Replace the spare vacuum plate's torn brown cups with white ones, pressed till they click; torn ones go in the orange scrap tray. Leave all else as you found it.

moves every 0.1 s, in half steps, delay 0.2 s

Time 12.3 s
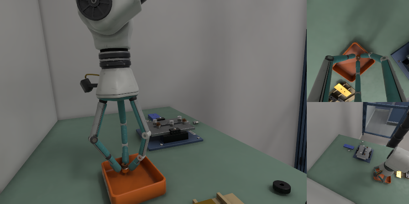C510 R480551341500600500580500559021t500483700i515509700m486508700e559433331

R505474503500506500500
R510452511500512500500
R527434544500526500500e507438488
R548432583500536500500
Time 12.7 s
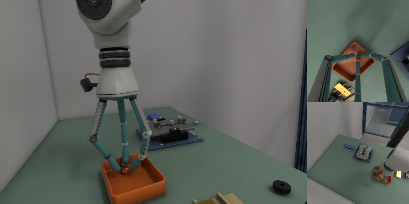C510 R481549341500600500581500558025t500481700i517510700m484510700e559430330

R565442617500540500500e504418498
R576458633500536500500e499432506
R578472641501532498500e489446519
R579484642501530498500e481460528
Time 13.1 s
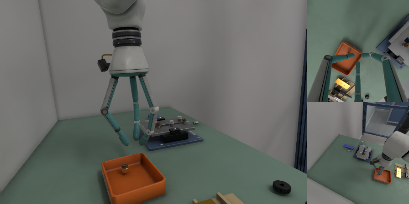C510 R489538355499600500591501540026t500481700i517510700m484510700e561416328

R579490642501530498500e472468539
R581496643501530498500e463476550
R581504643501528498500e457484558
R581510643501528498500e452492567
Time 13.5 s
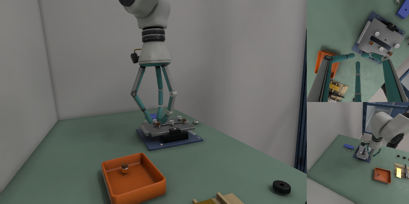C510 R503536380499600499597501523026t500481700i517510700m484510700e557408334

R579518642501530498500e448502578
R579524640501532498500e449520576
R575536630501534498500e453548570
R566546615500536500500e460578558
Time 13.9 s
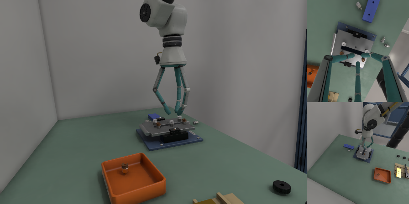C510 R517538405500600500600500505026t500481700i517510700m484510700e549407347

R546548582502532501500e472578542
R530544551502528501500
R515528521502518501500
R507514507
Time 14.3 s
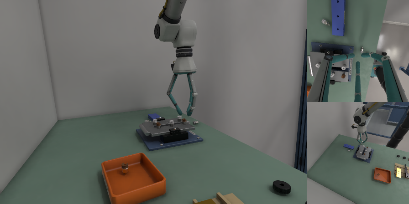C510 R528547423500600500599500485026t500481700i517510700m484510700e544418355

hold
hold
hold
R503510499500504500500
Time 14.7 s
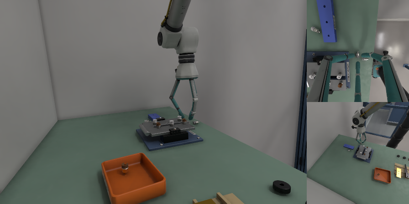C510 R529550425500600500598500479026t500481700i517510700m484510700e543420356

R503524499500508500500
R503530499e503558495
R501526498500504500500e504552493
R501518498
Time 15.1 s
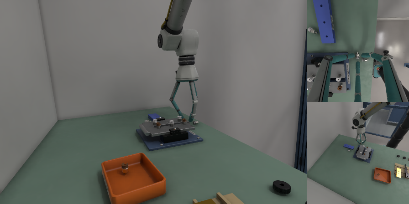C510 R529553425500600500597500475026t500481700i517510700m484510700e543424356

hold
R503504499
hold
Rt500505500i496497500m504497500
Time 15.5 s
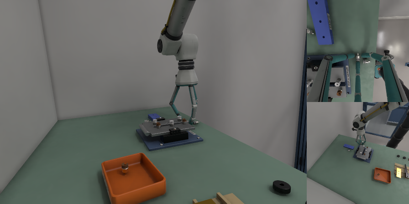C510 R529556425500600500597500475026t500481700i517510699m484510700e544428355

hold
Rt500505500m504497500
Rt500505500i496498500m504498500
Rt500505500i496498500m504498500
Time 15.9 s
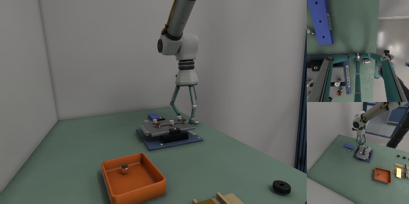C510 R529556425500600500597500475017t500486700i514508699m487507699e544428355

Rt500501500i499500500m504498500
Rt500499500m501500500
Rt500505498i494496498m505497498
Rt500508497i492495497m507496497
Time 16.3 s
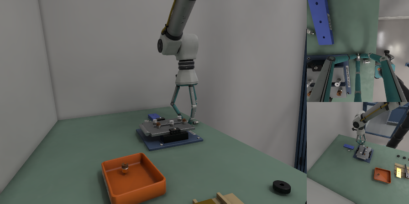C510 R529556425500600500597500475014t500487700i513508700m489506700e544428355

hold
hold
Rt500506499
R504496498
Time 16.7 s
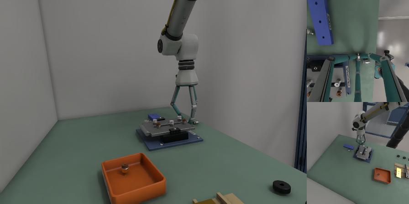C510 R529556425500600500597500475012t500489699i512507699m490505699e544428355

R504490498
R503484499
R503476499t500504499i495496499m504498499
R503476499
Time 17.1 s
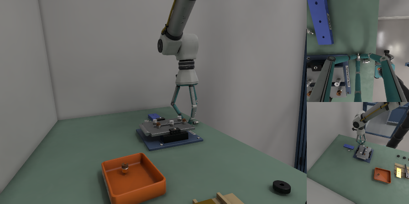C510 R529555425500600500597500475012t500489700i512508699m490506699e544427355

Ri494495498
hold
hold
hold
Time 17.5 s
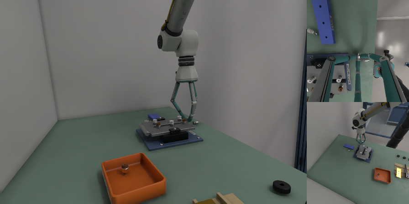C510 R529552425500600500597500475012t500488700i512508700m490506699e544426354

R494492517500496500500
R484488542500492500500
R469488577500490500500
R460488604500490500500e467522597
R453490623500490500500e466524613
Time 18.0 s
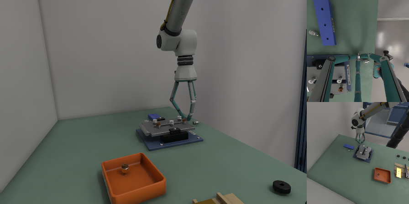C510 R527551429500600500598500478012t500488700i512508700m490506699e542427359

R450492631501490503500e471528621
R447496632501490503500e478538625
R449498630501490503500e486542627
R453506619502488501500e494546621
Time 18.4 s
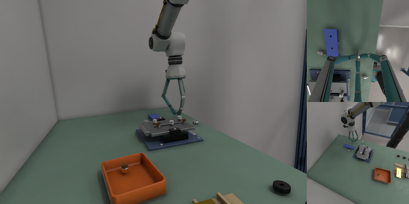C510 R519550451501600500599499484012t500488700i512508700m490506699e538431379

R461514603502488501500
R475524567501490503500
R489528533501494503500
R499520509
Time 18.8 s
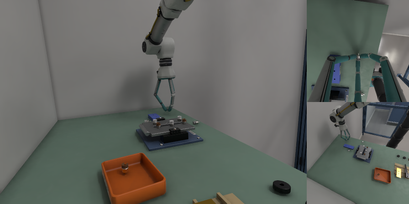C510 R511552472501600500600499491012t500488700i512508700m490506699e538438397

R501508498
hold
hold
Ri496496499m503498499
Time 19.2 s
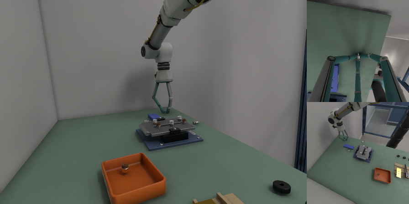C510 R510556474500600500600500493012t500489700i512508700m490506699e538440399

Rt500501500i499499500m501499500
Rt500499500i501500500m499500500
Rt500498500i501501500m499501500
Rt500498500i502501500m498501500
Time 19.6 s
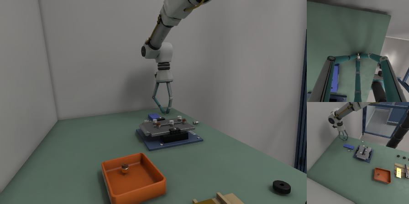C510 R510556474500600500600500493014t500488700i513508700m489506700e538440399

Rt500497500i503501500m498502500
Rt500493500i506503500m494503500
Rt500490500i508504500m492505500
Rt500491500i508504500m492504500
Rt500494500m494503500
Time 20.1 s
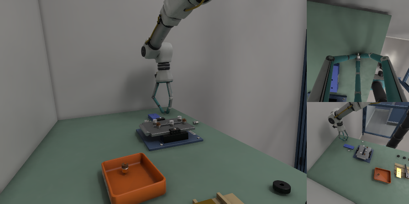C510 R510556474500600500600500493021t500483699i516510699m486508699e538441399

R505496499t500498500i501500500m498501500
R505482499502498501500t500503499i497498499m504498499
R504466498505494503500t500507499i493496499m508496499
R504464493515480507500t500506499
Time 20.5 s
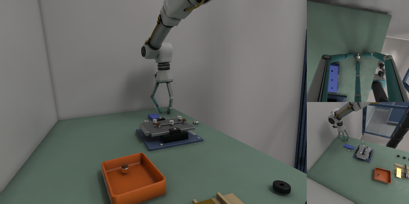C510 R510556474500600500600500493034t500476699i521512699m480511699e538440398

R506474490524468510500t500499501i501501501m498501501e498482442
R510486483533456511500t500497501i502501501e501488426
R510490483539452510500i502501501
R511492481542450507500
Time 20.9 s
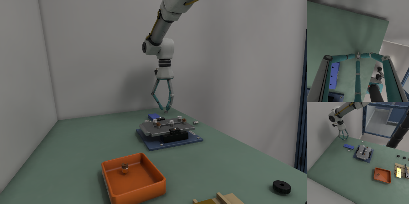C510 R510551474495599509600504506024t500481699i517510699m485509699e537436388

R514494481545450507500
R514496481546450505500
R514498481547452500500
R514500481549454497500
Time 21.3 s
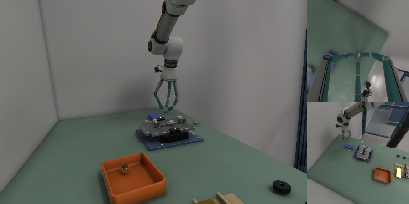C510 R511550472485594531593503536028t500480699i518510699m482510699e540436371

R513502482550454495500
R512504484552456492500
R511504486550460491500
R510506487545468492500
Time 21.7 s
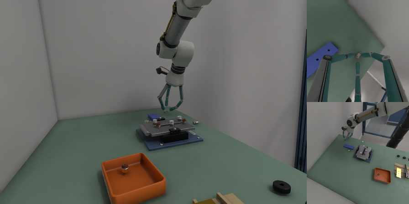C510 R512550471475582551579486560028t500480699i518510699m482510699e547447354

R508506491536474494500
R505504496524484496500
hold
hold
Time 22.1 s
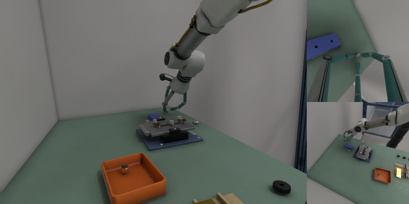C510 R512550470468569565565466568028t500480699i518510699m482510699e558460344

hold
hold
hold
R498508511502500501500
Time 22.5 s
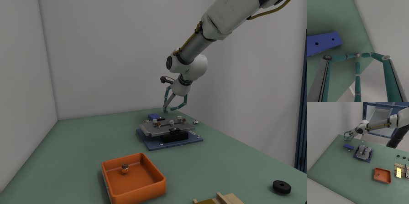C510 R512550470468567567564463568028t500480699i518510699m482510699e558461344

R494518522
R493522526
R494518522t500502500i498499500m502499500
R496512514500502500500t500504500i497498500m504498500
R499508506i497498500
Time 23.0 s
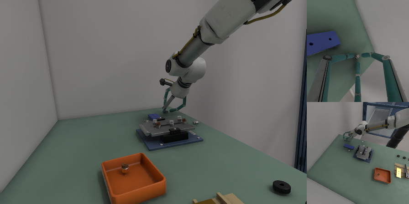C510 R511553473468567567564463568028t500480699i517510699m482510699e557463348

R502508501t500503500i497498500m504498500
R504508500t500503501i497498501m503498501
R504508500i497498500m503497500
R504508500t500497501i496498500m499499500
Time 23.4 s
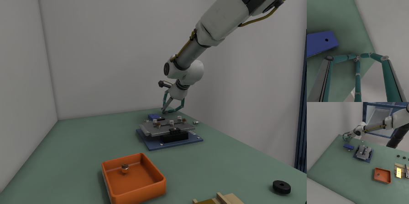C510 R510555475468567568564463567017t500486698i514508699m487508699e555463350

Ri495498500
Ri496498500
R504508500i496498500
Rt500500501i496498498m503496499
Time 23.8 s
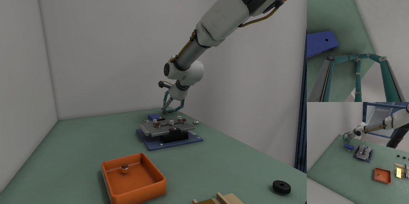C510 R510555475468566568564463567013t500488698i509506700m488509699e555463350

Rt500501500i495497498m504495499
hold
R506502501
R506494501
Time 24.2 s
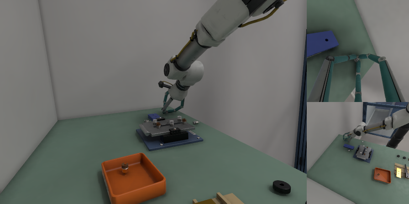C510 R510555475468566568564463567011t500488698i509505699m489509699e555463350

R504486500
R504478498
R504470498t500503499i498500499m503498498
R504470498i501500500
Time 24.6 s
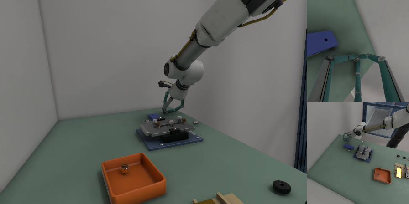C510 R510554475468567567564463567010t500487699i507503699m489507699e555462350

R505478499
Ri500499500m503497499
hold
hold
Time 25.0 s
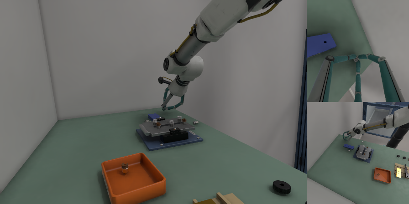C510 R510550475468567567564463567011t500487698i507504699m489508699e555460348

R501488494483504497500
R499480483465510493500t500503499m502496499
R498468461446516488500
R498466433438518486500
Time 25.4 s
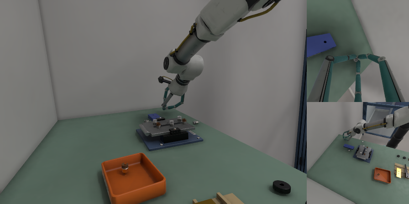C510 R510550474470570565565465568010t500487698i507504699m489508699e552455351

R499460406435520484500
R502458386433520483500
R499458371432520484500
R502458363432520484500
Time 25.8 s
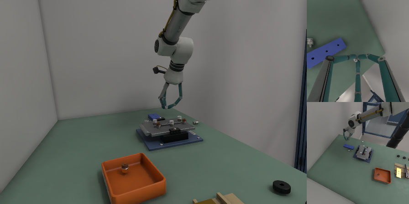C510 R510546461481591538570486570010t500487698i507504699m489507699e543433357

R499464359432520484500
R501468360431518483500
R499478371431518483500e480456567
R501488383431518483500e477472584
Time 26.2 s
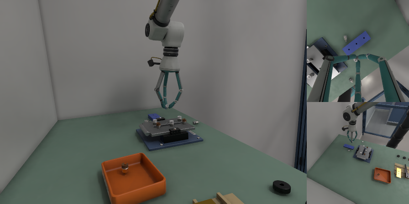C510 R509540435490600500578507562010t500487698i507504699m489507699e541419362

R500498408435518484500e475502595
R501506433440518487500e478536585
R503514457454514491500e483554567
R502518473469510493500
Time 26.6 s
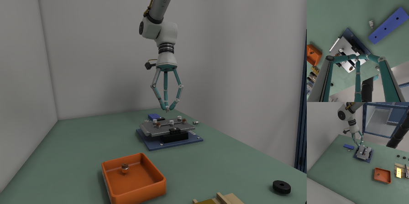C510 R508538413497593462586522547010t500487698i507504699m489507699e538417375

R502512485483504497500
R502504492491502499500
Re499516509
hold
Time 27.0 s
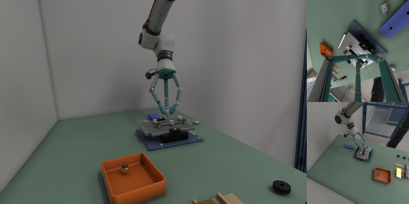C510 R508540407497584446589527538010t500487698i507504699m489507699e537423381

R504498498
hold
hold
hold
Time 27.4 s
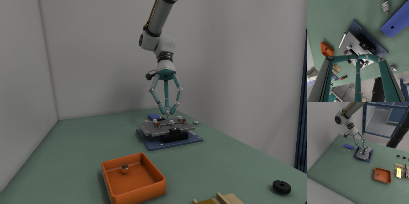C510 R508541407497584445589527537010t500487698i507504699m489507699e537424380

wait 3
R501506494
R500516488
R501518487
R503514488e501526498
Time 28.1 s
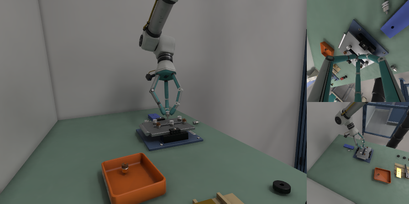C510 R508542407497584445589527537010t500487698i507504699m489507699e537424380

R502510492e502532492
R502508492e502534492
R502506497
R502502497
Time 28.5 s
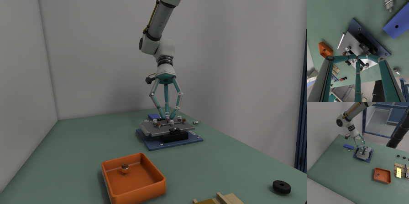C510 R508545405497584446589527537010t500487698i507504699m489507699e538429378

R503500499
hold
hold
hold
